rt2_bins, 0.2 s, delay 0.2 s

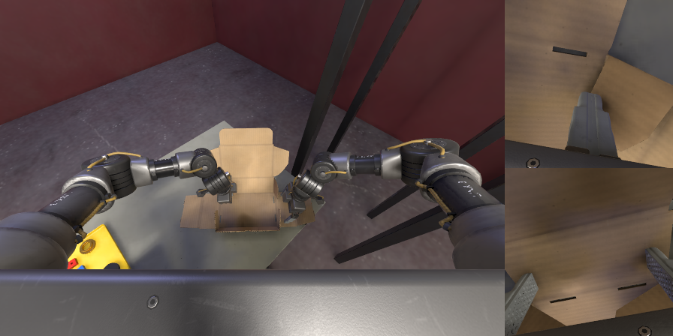R 425 -139 17, -1 26 -97, -100 -2 0, 109. L 480 96 34, 26 -10 -96, 97 5 26, 0. Base. Head 0 56. Camera 119 -1 764, 56 0 -83, 0 -100 0

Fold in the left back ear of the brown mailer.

0 128 128 128 128 128 128 1 123 139 132 110 132 128 253 128 128 128 128 128
